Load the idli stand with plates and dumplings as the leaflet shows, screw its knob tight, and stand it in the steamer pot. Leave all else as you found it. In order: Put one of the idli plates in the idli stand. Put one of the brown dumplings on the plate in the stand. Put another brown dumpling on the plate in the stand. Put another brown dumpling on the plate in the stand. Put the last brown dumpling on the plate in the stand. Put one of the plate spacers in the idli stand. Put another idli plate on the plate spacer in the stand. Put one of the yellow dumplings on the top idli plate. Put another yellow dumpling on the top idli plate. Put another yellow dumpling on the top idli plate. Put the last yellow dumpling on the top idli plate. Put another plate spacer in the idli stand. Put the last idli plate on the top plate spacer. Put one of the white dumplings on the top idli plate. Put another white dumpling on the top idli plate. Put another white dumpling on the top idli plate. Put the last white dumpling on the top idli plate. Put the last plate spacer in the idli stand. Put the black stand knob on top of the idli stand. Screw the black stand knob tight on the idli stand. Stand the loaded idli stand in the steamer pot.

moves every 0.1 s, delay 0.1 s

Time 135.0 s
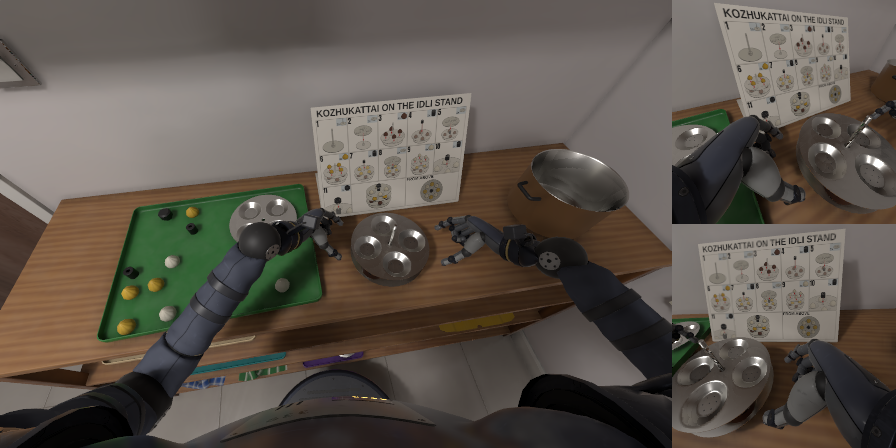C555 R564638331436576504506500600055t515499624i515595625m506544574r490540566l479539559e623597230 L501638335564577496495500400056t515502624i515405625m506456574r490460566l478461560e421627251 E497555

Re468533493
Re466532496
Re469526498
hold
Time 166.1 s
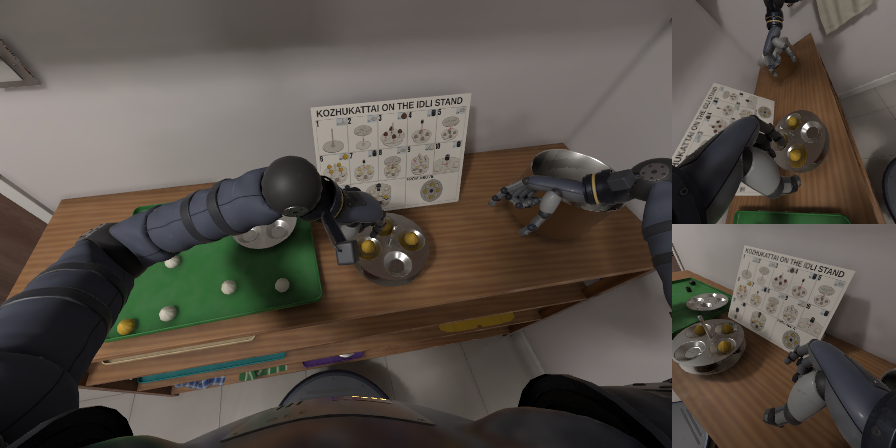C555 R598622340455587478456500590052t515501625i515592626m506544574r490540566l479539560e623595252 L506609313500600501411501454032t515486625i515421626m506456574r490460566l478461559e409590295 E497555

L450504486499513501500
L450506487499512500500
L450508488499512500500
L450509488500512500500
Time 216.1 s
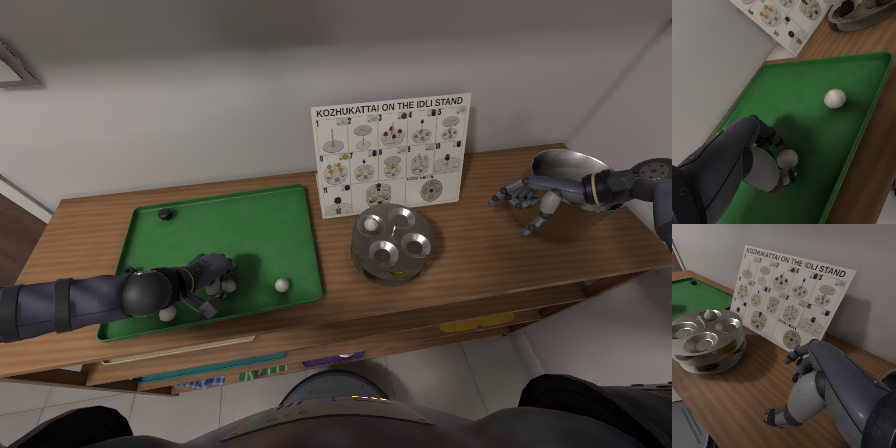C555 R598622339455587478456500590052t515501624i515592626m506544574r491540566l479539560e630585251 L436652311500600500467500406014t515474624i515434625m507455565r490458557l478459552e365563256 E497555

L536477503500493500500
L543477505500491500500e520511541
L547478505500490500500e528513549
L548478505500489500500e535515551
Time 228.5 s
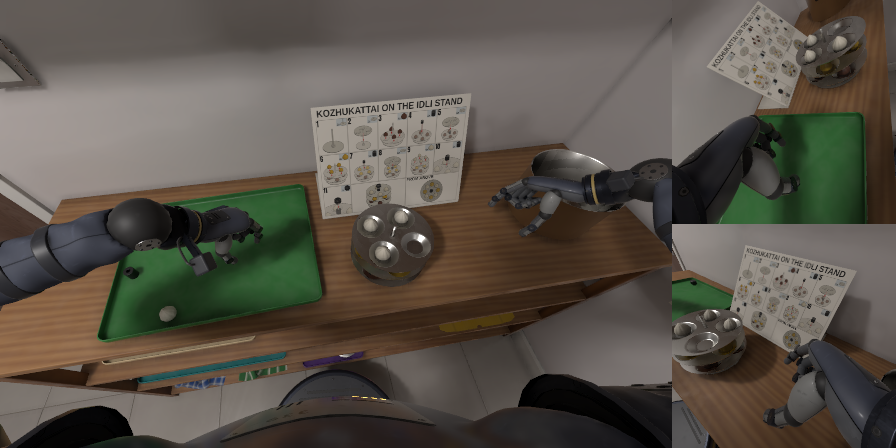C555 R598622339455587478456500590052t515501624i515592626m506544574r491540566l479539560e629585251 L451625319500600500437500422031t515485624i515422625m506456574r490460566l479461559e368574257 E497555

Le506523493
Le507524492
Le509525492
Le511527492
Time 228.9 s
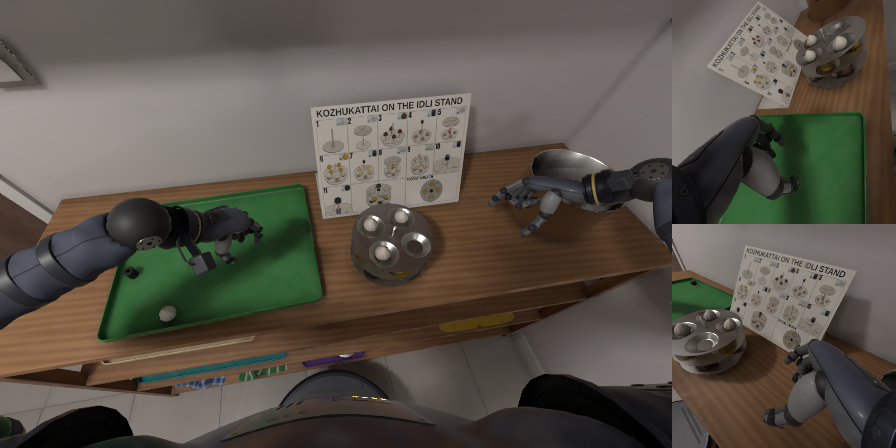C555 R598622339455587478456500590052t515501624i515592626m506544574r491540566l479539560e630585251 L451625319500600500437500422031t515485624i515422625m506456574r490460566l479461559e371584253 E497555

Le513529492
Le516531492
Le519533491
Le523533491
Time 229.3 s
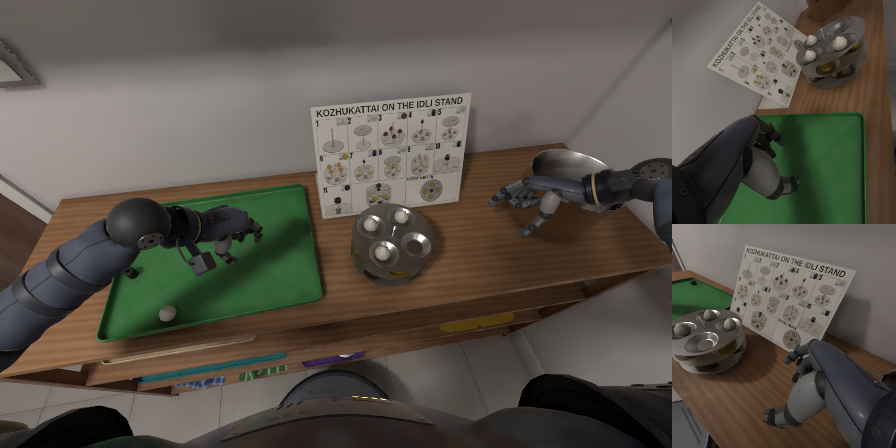C555 R598622339455587478456500590052t515501624i515592626m506544574r491540566l479539560e630585251 L451625319501600500437500422031t515485624i515422625m506456574r490460566l479461559e376594250 E497555

Le526533492
Le529533493
L500500500e523524496
Le510510499
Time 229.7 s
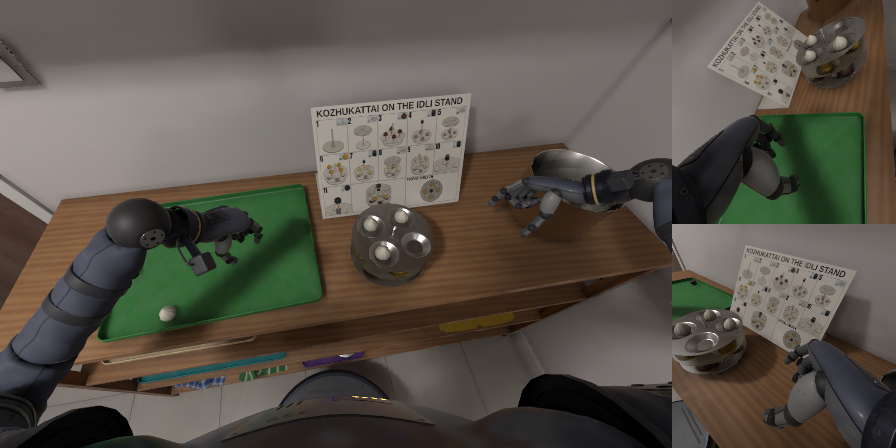C555 R598622340455587478456500590052t515501624i515592626m506544574r491540566l479539560e629585251 L451625319501600500437500422031t515485624i515422625m506456574r490460566l479461559e387609247 E497555

hold
hold
L481508490500505500500
L462517481500510500500
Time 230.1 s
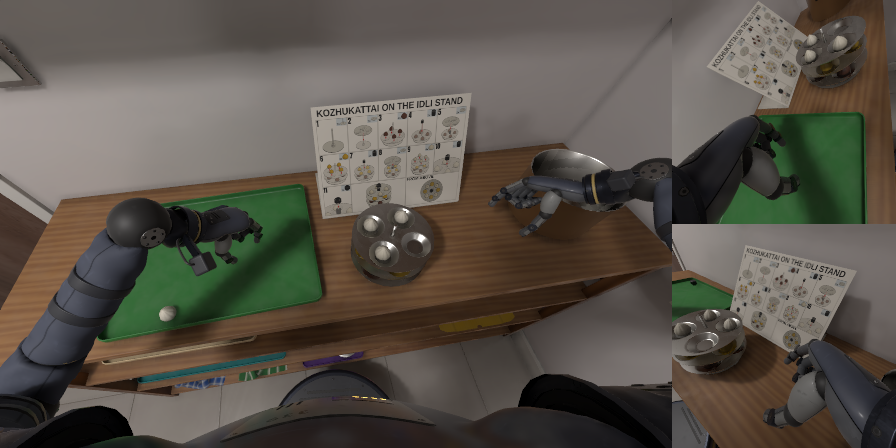C555 R598622339455587478456500590052t515501624i515592626m506544574r491540566l479539560e629585250 L448626318500600500435500424031t515485624i515422625m506456574r490460566l479461559e386609242 E497555

L455519476500511500500e470472453
L455519476500510500500e476471456
L456520477500510500500e482472460
L457520478500510500500e487474464
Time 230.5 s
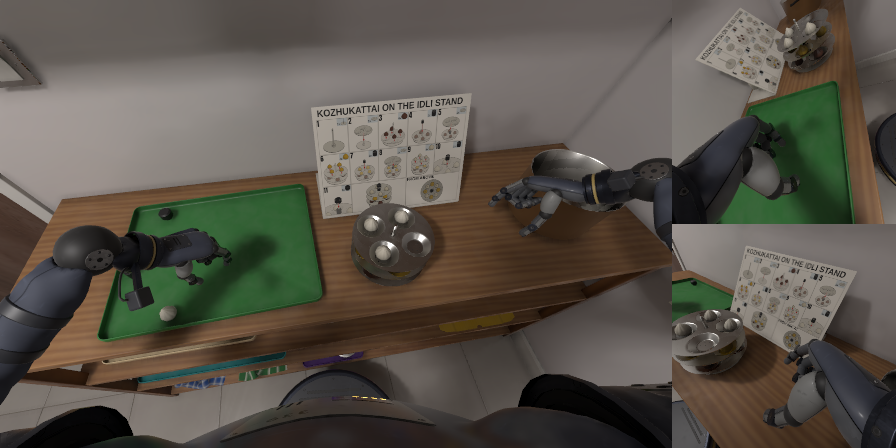C555 R598622340455587478456500590052t515501624i515592626m506544574r491540566l479539560e630585251 L431634309500600500425500434031t515485624i515422625m506456574r490460566l479461559e378600227 E497555

L458519479500509501500e493480469
L460518479500509501500e498487475
L464516481500507500500
L469513484499506500500
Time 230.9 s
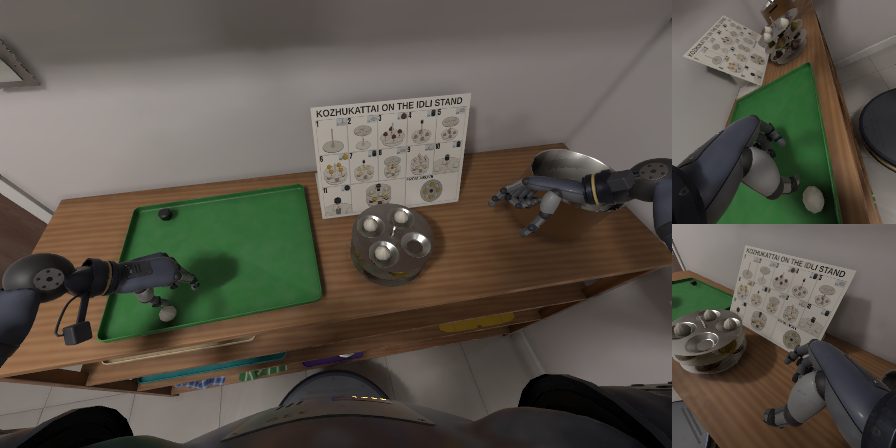C555 R598622340455587478456500590052t515501624i515592626m506544574r491540566l479539560e630585251 L411643299501600501416501445031t515485624i515422625m506456574r490460566l479461559e375590210 E497555

L476509488499505501500
L482506492500503501500
L490503496
hold
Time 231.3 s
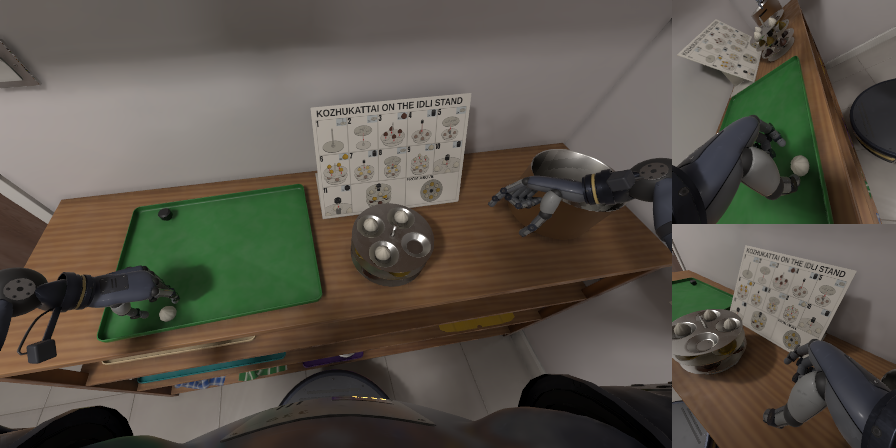C555 R598622339455587478456500590052t515501624i515592626m506544574r491540566l479539560e629585251 L403646295500600501414501449031t515485624i515422625m506456574r490460566l479461559e375589207 E497555

hold
L500500500
L500501500t500496500i500504500
L500508500t500495500i500505500
L500515500499501500500
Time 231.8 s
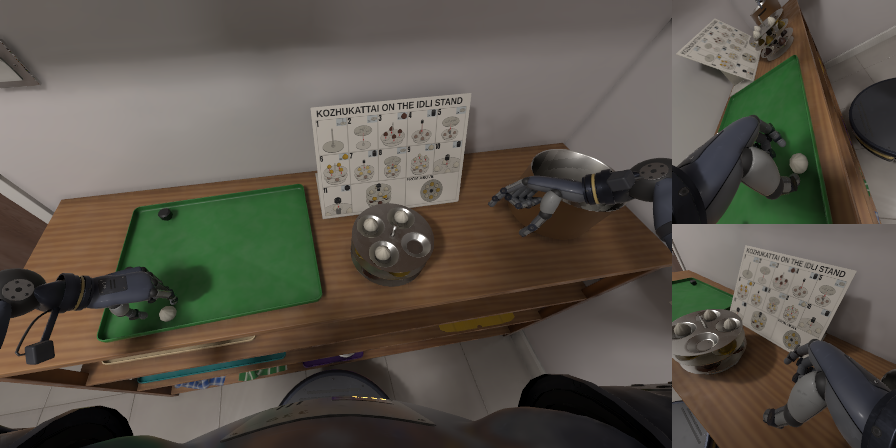C555 R598622339455587478456500590052t515501624i515592626m506544574r491540566l479539560e629585251 L402646295500600501414500450028t515483624i515424625m506456574r490460566l479461559e375589207 E497555

L500518500t500496500i500504500
L500517500500500500500t500497500i500504500
L500513500t500497500i500504500
L500508500t500497500i500504500
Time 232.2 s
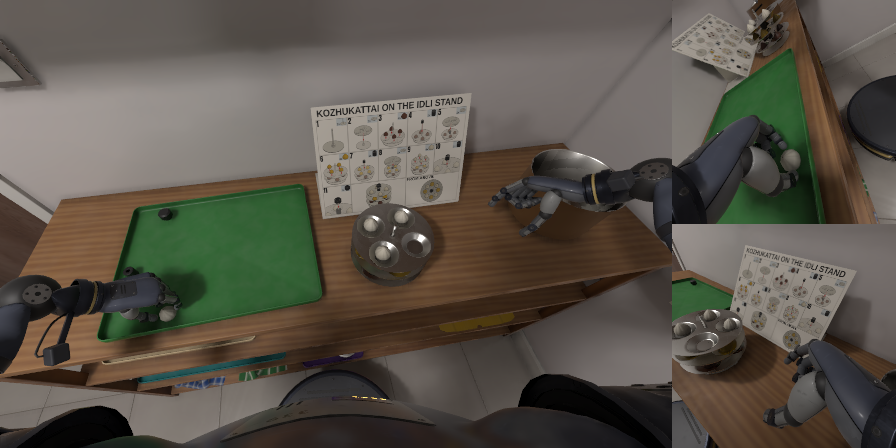C555 R598622339455587478456500590052t515501624i515592626m506544574r491540566l479539560e630585251 L402654295500600500413500450020t515478624i515429625m506456574r490460566l479461559e376592208 E497555

Lt500496500i500504500
L500501500t500501500i500502500
Lt500497499i500503499m500500499r500500499
Lt500494499i500507499m501500497r500500497l500500497
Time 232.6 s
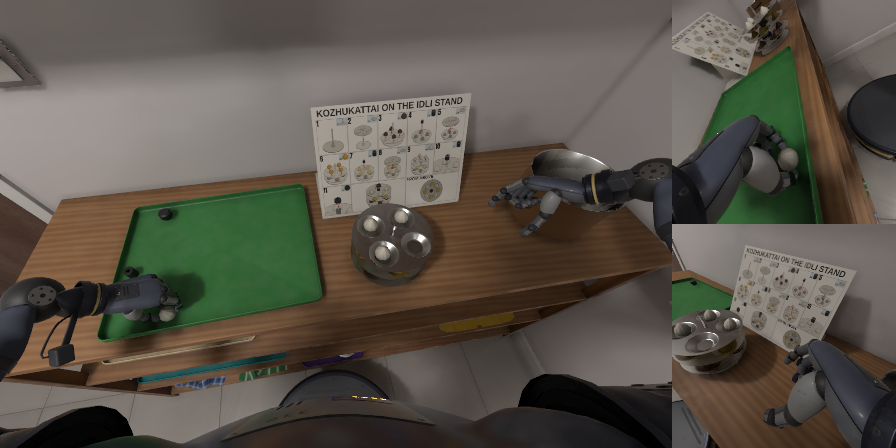C555 R598622340455587478456500590052t515501624i515592626m506544574r491540566l479539560e629585251 L402655295500600500413500450019t515478624i515430625m506456574r490460566l479461559e376593209 E497555

Li500506499l501500497
Lt501493499i501506499m500500497r500500497
L501498500t501493499i501507499m500500497r500500497l501499498
L505491501m500500497r500500497l500500498
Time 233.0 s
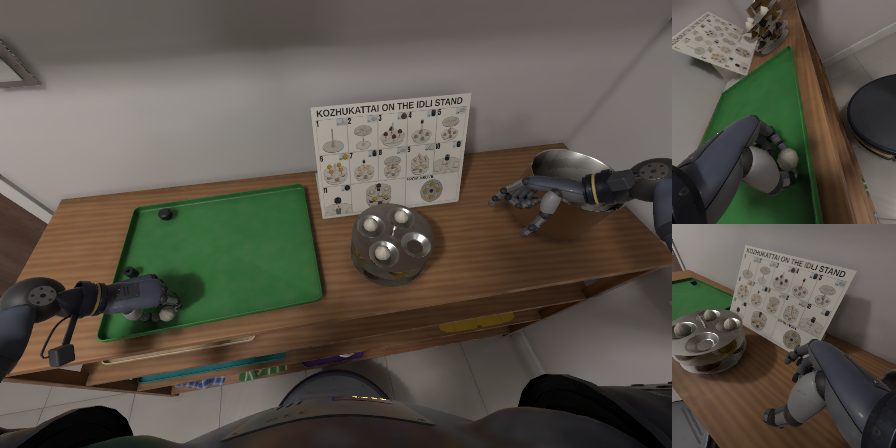C555 R598622340455587478456500590052t515501624i515592626m506544574r491540566l479539560e629585251 L402655295500600500413500450017t515476624i515432625m506456571r490460563l479461557e377593209 E497555

L512483503m500500497r500500497l500500498
L524479505m500500497r500500497l500500498
L534478507
L542478509t500492499m500499498r500499499l500499499
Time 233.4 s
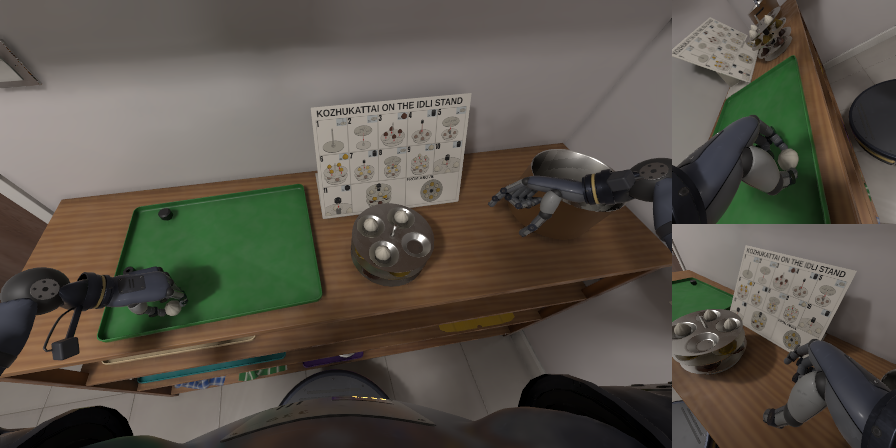C555 R598622340455587478456500590052t515501624i515592626m506544574r491540566l479539560e630585251 L410648296500600500413500450016t515475624i516433625m507456567r490460559l479460554e375591210 E497555

L546478510
L546477510
L546477510i500507498m500500499r499499499l500499499
L547478510e510521533
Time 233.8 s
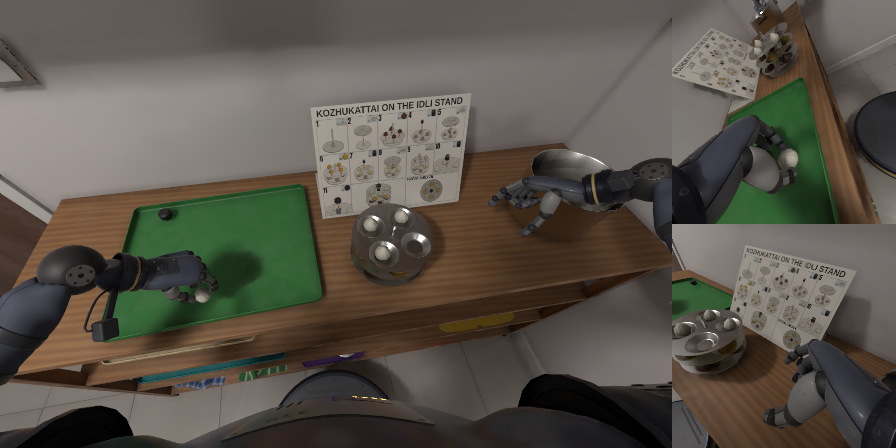C555 R598622340455587478456500590052t515501624i515592626m506544574r491540566l479539560e630585251 L433637301499600500413499450015t514474624i515433625m507455565r490459558l479459553e375595222 E497555

L548479510e517527536
L548480511e522527540
L548480511e526526544
L548481511e530524546
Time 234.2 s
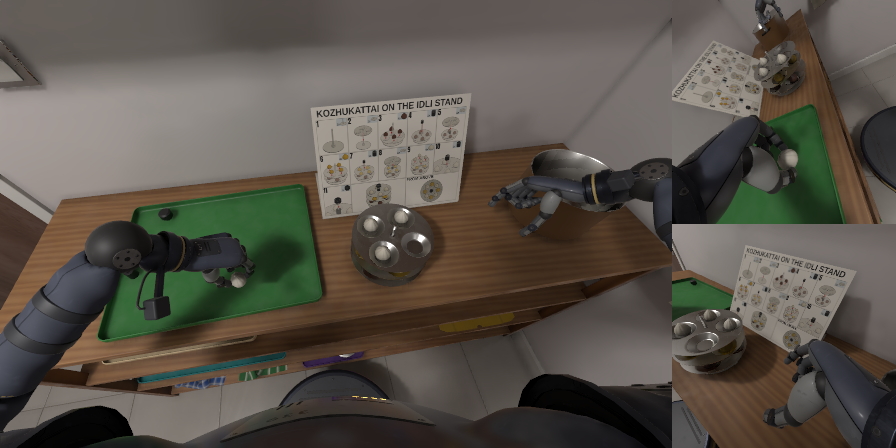C555 R598622340455587478456500590052t515501624i515592626m506544574r491540566l479539560e630585251 L451629305500600500413499450014t514474624i515434625m507455564r490458558l478459552e381604235 E497555

L548481510e535521547
L549482510
L549483510
L549484511
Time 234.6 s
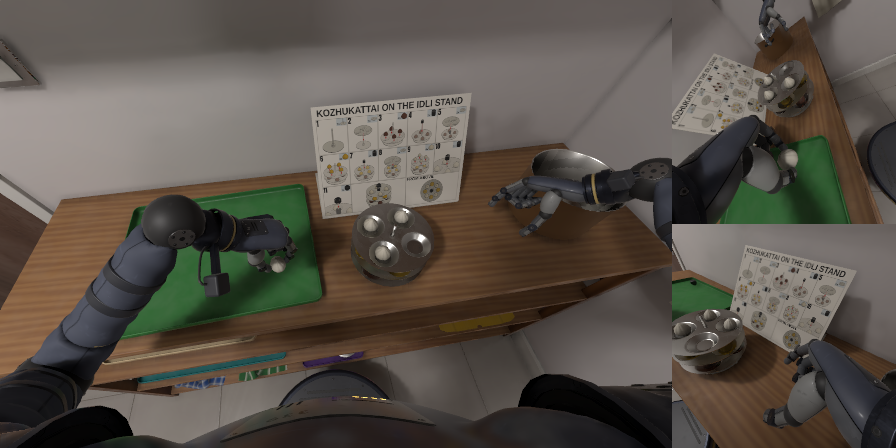C555 R598622339455587478456500590052t515501624i515592626m506544574r491540566l479539560e630585251 L476620311500600500413499450014t514474624i515434625m507455564r490458558l478459552e400614261 E497555

L549485511
L550487511
L550488511
L550490510e541492530
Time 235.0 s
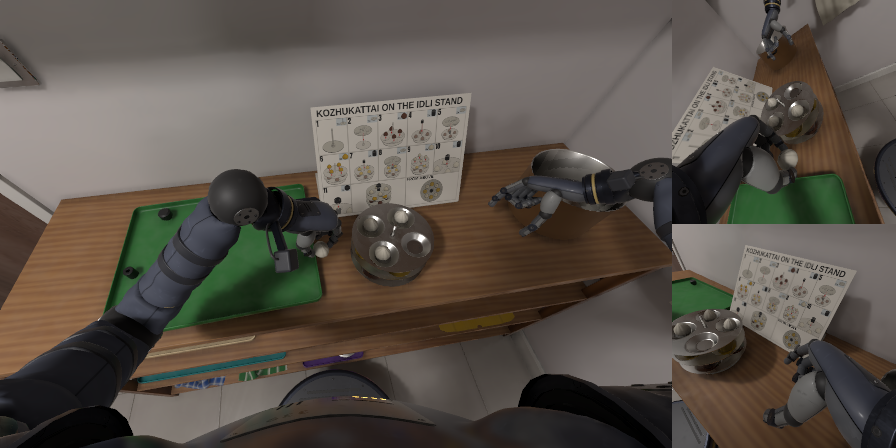C555 R598622339455587478456500590052t515501624i515592626m506544574r491540566l479539560e630585251 L498614316499600499413499450014t514474624i515434625m507455564r490458558l478459552e420614278 E497555

L551492510e530481533
L551495511e522472536
L550499511e525475530
L550504511e533486518
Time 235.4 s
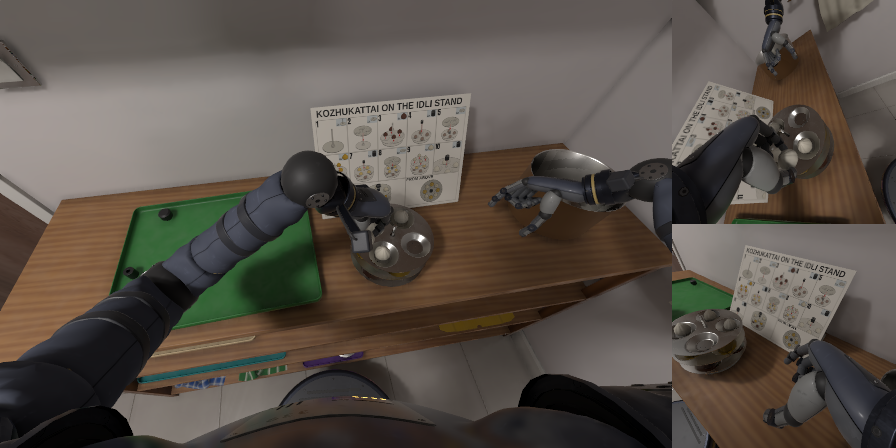C555 R598622340455587478456500590052t515501624i515592626m506544574r491540566l479539560e629585251 L518612320499600500413499450014t514474624i515434625m507455564r490458558l478459552e430607290 E497555

L549510511
L544518509
L536524507e519493505
L526527506e505487510
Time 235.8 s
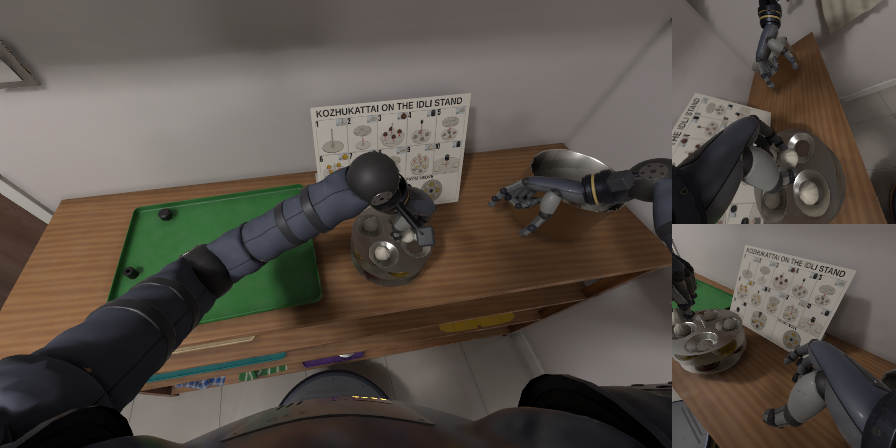C555 R598622339455587478456500590052t515501624i515592626m506544574r491540566l479539560e629585251 L538618324499600499413499450014t514474624i515434625m507455564r490458558l478459552e445602295 E497555

L516527505e499488510
L508523503e496491507
L503517501e494493505
L500509500e495496503
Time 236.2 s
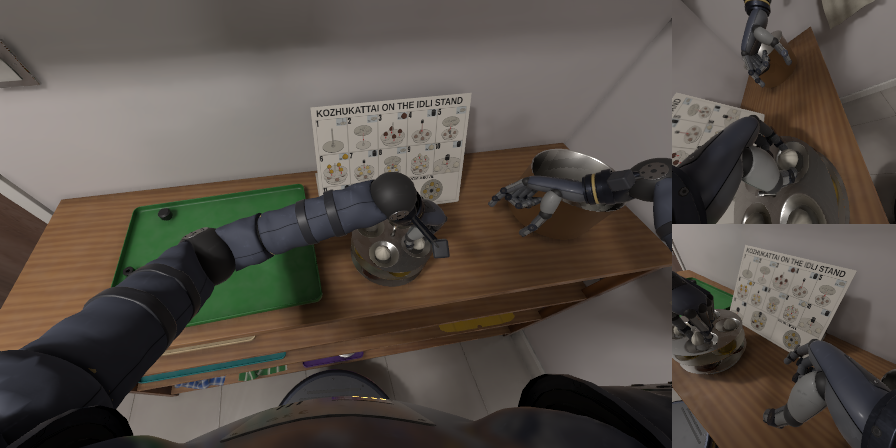C555 R598622339455587478456500590052t515501624i515592626m506544574r491540566l479539560e629585251 L546629326499600500413499450014t514474624i515434625m507455564r490458558l478459552e447596300 E497555

hold
hold
L500500500
hold
Le504511492
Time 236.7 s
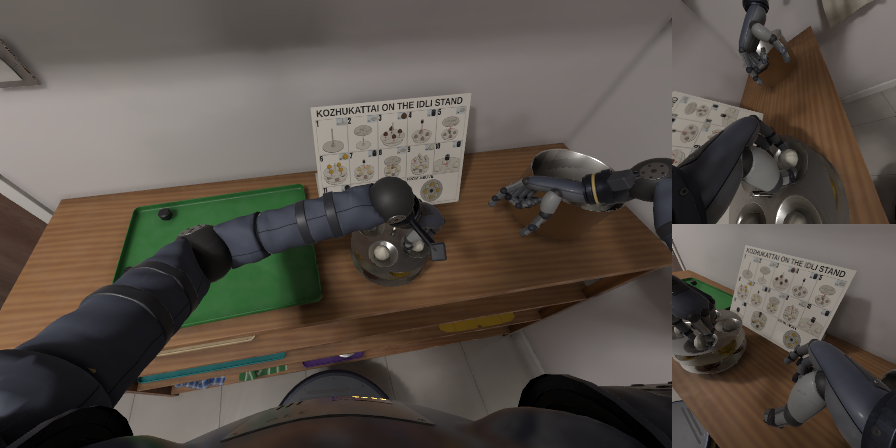C555 R598622339455587478456500590052t515501624i515592626m506544574r491540566l479539560e629585251 L545630326500600500413500450014t514474624i515434625m507455564r490458558l478459552e446596300 E497555

Le509522483
Le512524480
Le514522479
Le514519480
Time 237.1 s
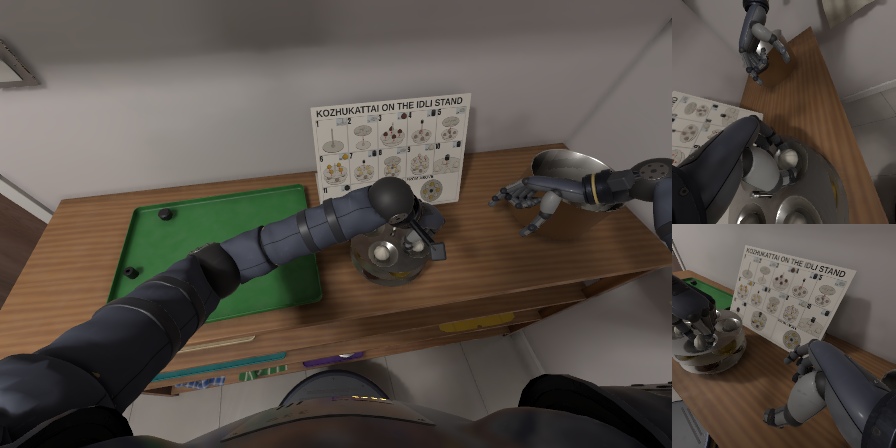C555 R598622339455587478456500590052t515501624i515592626m506544574r491540566l479539560e629585251 L545630326500600499413500450014t514474624i515434625m507455564r490458558l478459552e451605292 E497555

hold
hold
Lt501493498i501505499r500499500
L499499500t501497500i501502500
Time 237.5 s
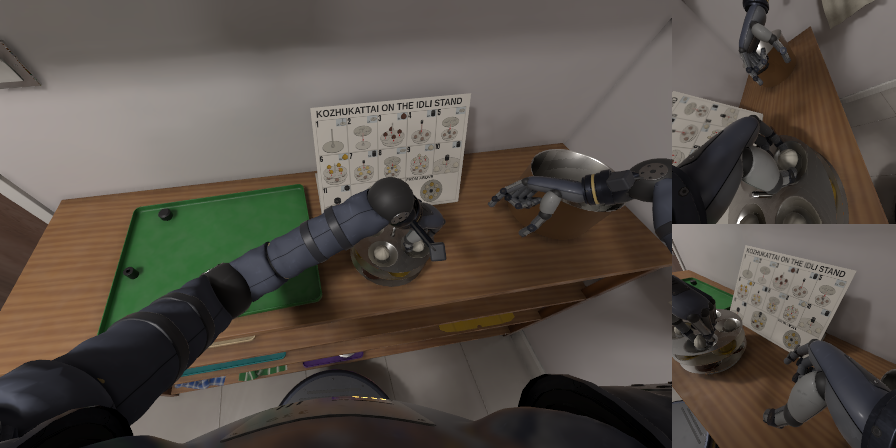C555 R598622340455587478456500590052t515501624i515592626m506544574r491540566l479539560e629585251 L545630326500600500413500450014t514474624i515434625m507455564r490458558l478459552e453608289 E497555

L499497500t500501500i500499500r500501500e498496505
L500495500t500502500i500499500r500501500e496493508
L500493500t500503500i500498500e496491509
L500487500t500504500i500497500e496487512
